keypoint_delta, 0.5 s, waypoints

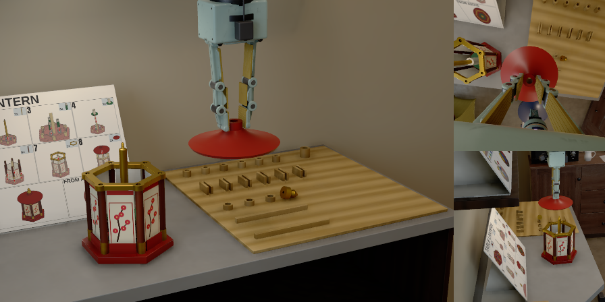R 12 423 1505, 1 100 1, 90 -2 44, 35. Camera 675, 0 31 95, 100 0 0

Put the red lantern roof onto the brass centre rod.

R321446424527499513465501484
